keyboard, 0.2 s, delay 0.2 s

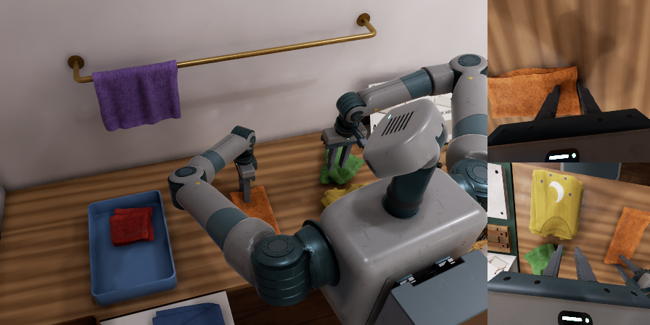R 303 1096 1011, -2 100 5, -97 -1 -26, 30. L 1 1283 1040, 3 99 -11, -25 11 96, 44. Base. Camera 2099, 0 73 68, 100 0 0

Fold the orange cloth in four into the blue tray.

L> s2 x5
